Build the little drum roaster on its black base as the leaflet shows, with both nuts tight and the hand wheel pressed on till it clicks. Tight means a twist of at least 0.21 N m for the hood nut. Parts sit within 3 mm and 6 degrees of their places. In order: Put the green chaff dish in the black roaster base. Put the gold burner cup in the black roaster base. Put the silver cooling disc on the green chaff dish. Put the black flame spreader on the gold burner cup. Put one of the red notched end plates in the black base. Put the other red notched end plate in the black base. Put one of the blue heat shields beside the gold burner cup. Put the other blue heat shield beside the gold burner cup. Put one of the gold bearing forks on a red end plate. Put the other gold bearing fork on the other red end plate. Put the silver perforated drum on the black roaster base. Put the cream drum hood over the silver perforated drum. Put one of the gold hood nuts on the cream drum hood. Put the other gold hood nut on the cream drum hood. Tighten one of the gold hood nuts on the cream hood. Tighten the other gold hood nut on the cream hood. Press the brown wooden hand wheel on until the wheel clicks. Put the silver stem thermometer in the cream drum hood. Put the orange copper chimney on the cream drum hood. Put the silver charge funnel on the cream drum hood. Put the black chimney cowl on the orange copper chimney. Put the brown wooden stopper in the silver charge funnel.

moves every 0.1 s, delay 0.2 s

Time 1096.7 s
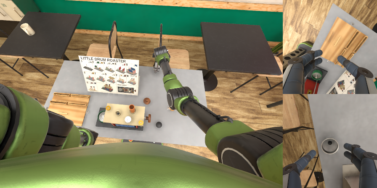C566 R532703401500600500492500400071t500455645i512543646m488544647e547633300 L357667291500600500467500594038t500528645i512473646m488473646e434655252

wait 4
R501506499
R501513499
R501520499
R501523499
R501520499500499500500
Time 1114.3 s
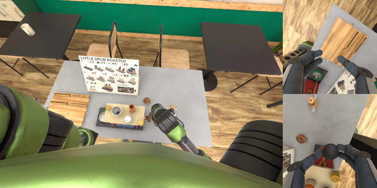C566 R522679289500600501527501404035t500474645i512525646m488527646e586648214 L357667291500600500467500594038t500528645i512473646m488473646e434655253

R446457517
R446459517
R445462517499501500500
R453475515
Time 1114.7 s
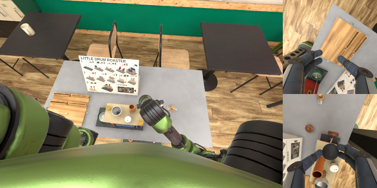C566 R505664294500600501527501404035t500474645i512525646m488527646e568655233 L357667291500600500466500594038t500528645i512473646m488473646e434655253

R468494510
R483507505
hold
hold
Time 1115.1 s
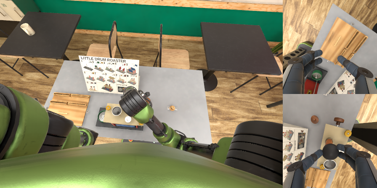C566 R489655299500600500526500403035t500474645i512525646m488527646e549655246 L357668291500600500466500594038t500528645i512473646m488473646e435655253

hold
hold
hold
hold
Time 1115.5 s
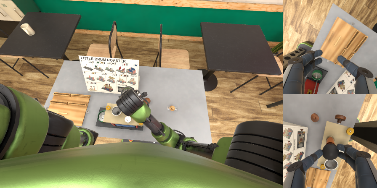C566 R487657300500600500526500403035t500474645i512525646m488527646e548655246 L357667291500600500467500594038t500528645i512473646m488473646e434655253

hold
hold
hold
hold
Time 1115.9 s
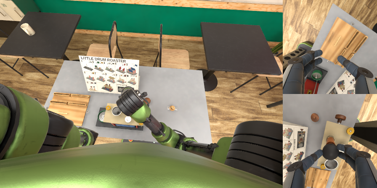C566 R487657300500600500526500403035t500474645i512525646m488527646e549655246 L357667291500600500467500594038t500528645i512473646m488473646e434655253

hold
hold
R501499498
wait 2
R502500499
R503501499499500499500
R504502499
R503502499498500499500
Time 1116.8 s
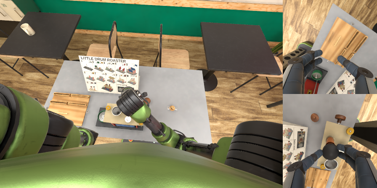C566 R487657299500600500526500403035t500474645i512525646m488527646e549655246 L357667291500600500467500594038t500528645i512473646m488473646e434655253

hold
R502500500
R501501499
R501503499
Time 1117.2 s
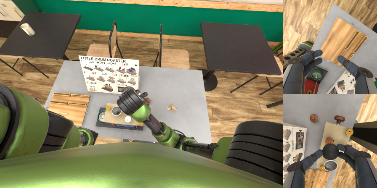C566 R488658299501600498526498403035t500474645i512525646m488527646e549655246 L357667291500600500467500594038t500528645i512473646m488473646e434655253

R501506499
R501507499
R501507499
R501506499
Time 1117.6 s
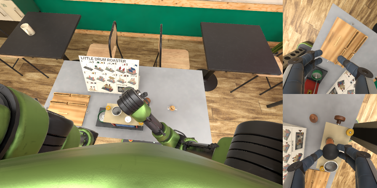C566 R488660300501600498526498403035t500474645i512525646m488527646e549655246 L357667291500600500467500594038t500528645i512473646m488473646e434655253

R501505499
R501504499
R501503498
hold
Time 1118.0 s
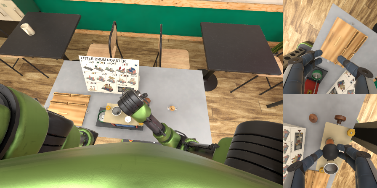C566 R488662300501600498526498403035t500474645i512525646m488527646e551656245 L357667291500600500467500594038t500528645i512473646m488473646e434655253

hold
R501500499
hold
hold
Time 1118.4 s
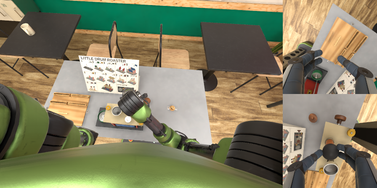C566 R488663299501600498526498403035t500474645i512525646m488527646e551656245 L357667291500600500467500594038t500528645i512473646m488473646e434655253

Rt500507498i500495498m500493498
Rt500499500i500499500m500500501
Rt500498500i500501500m500501500
Rt500498500i500503500m500503500
Rt500497500i500504500m500504500
Rt500494500i500507500m500506500
Rm500503500
Rt500496501m500502500
hold
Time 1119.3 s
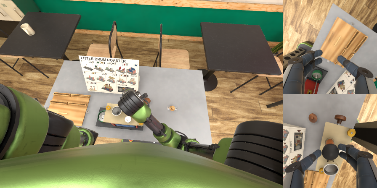C566 R488663300501600498526498403045t500469645i512530646m488532647e551656245 L357667291500600500467500594038t500528645i512473646m488473646e434655253

hold
R502492499
R502480499
R512476502500501500500
R528485507501503500500
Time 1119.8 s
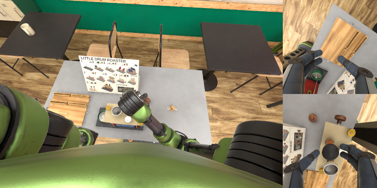C566 R488662300501600498526498403052t500465646i512534646m488534647e551656245 L357667291500600500467500594038t500528645i512473646m488473646e434655253

R543500514501504500500
R551515521501505501500
R549524529501506501500
R542529536501506500500
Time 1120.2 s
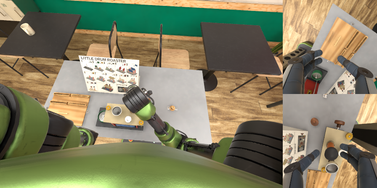C566 R495657302501600498524498403052t500465646i512534646m488534647e552656245 L357668291500600500467500594038t500528645i512473646m488473646e435655253

R532534541501506500500
R522540544501505500500
R514546542502505500500
R509552537502504500500
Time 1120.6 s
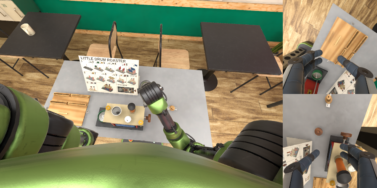C566 R509666313500600498517498402052t500465646i512534646m488534647e558656241 L357667291500600500467500594038t500528645i512473646m488473646e434655253

R505556530502504500500
R502560524
R500562517
R499563511501501500500
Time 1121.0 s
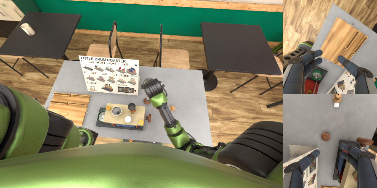C566 R513682326500600499512499401052t500465646i512534646m488534647e558656241 L357668291500600500467500594038t500528645i512473646m488473646e434655253

R499557506
R500545502
R500530500
R500516499
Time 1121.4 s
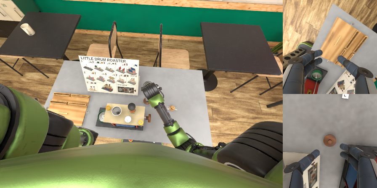C566 R512702331500600499510499401052t500465646i512534646m488534647e558656241 L357667291500600500467500594038t500528645i512473646m488473646e434655253

hold
hold
hold
hold
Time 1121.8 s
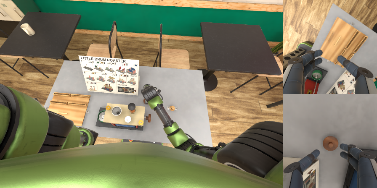C566 R512710332500600500510500401052t500465646i512534646m488534647e558656240 L357667291500600500467500594038t500528645i512473646m488473646e434655253

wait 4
R501507499500499500500t500509500i500492500m500492500
R501514499500498500500t500502500i500499500m500499500
R502521499500497500500t500508498i500494499m500494499
R502524499500496501500t500506500i500495500m500495500
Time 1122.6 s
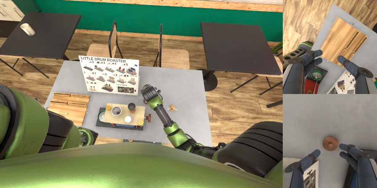C566 R512711332500600500511500401044t500469646i512530646m488531647e559656240 L357667291500600500467500594038t500528645i512473646m488473646e434655253

R502521499t500505500i500496500
R501515499501497500500t500503501i500496501m500496501
R501508499t500502500i500499500m500498500
Rt500509498i500494499m500494499
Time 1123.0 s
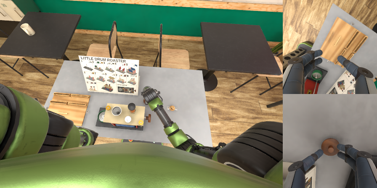C566 R512719332500600500515500401034t500475645i512526646m488526647e559656240 L357667291500600500467500594038t500528645i512473646m488473646e434655253

R501501499t500502499i500498499m500498499
Rt500498500i500499500m500499500
Rt500496501
hold
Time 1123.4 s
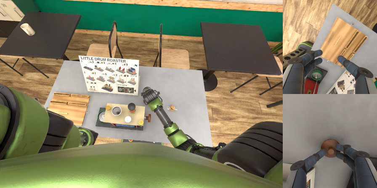C566 R512720332500600500516500401025t500479644i512522646m488522646e559656240 L357667291500600500467500594038t500528645i512473646m488473646e434655253

Rt500504500i500496500m500496500
hold
Rt500504500m500495500
Rt500504500i500496500m500496500
Rt500504500m500496500
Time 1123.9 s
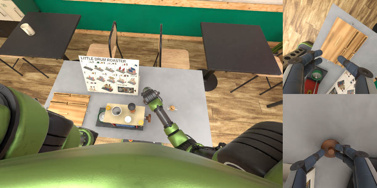C566 R512720332500600500516500401024t500479645i512520646m488520646e559656240 L357667291500600500467500594038t500528645i512473646m488473646e434655253

Rt500504500i500496500m500495500
Rt500504500i500496500
Rt500504500i500496500m500495500
Rt500504500i500496500m500495500
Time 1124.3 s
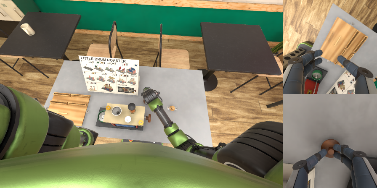C566 R512720332500600500516500401015t500484645i512517646m488515646e559656240 L357667291500600500467500594038t500528645i512473646m488473646e434655253

Rt500504500i500496500m500495500
Rt500499500i500496500m500501500
Rt500502499i500499500m500498499
Rt500506498i500498499m500495498
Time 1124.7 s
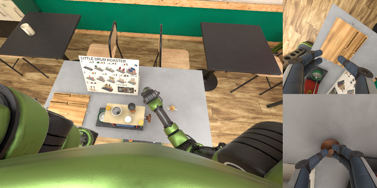C566 R512720332500600500516500401007t500487646i512513646m488511647e559656240 L357667291500600500467500594038t500528645i512473646m488473646e434655253

Rt500507497
R501491499i500497498
R500477499i500496498m500495498
R498460499i500495498
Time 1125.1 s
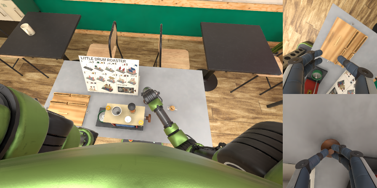C566 R512720332500600500516500401006t500488645i512512647m488511647e559656240 L357667291500600500467500594038t500528645i512473646m488473646e434655253

R494445498500498501500t500504499
R487437496500496501500
R479434494500494500500t500506498i500495498m500494498
R471436492500492500500i500494498
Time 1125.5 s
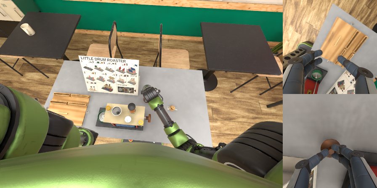C566 R511710332500600501516501401005t500489645i512512646m488510647e559656240 L357667291500600500467500594038t500528645i512473646m488473646e434655253

R464440491499490500500t500508497m500493498
R457445489499487500500
R452450487499486500500
R447456485500484500500t500507497
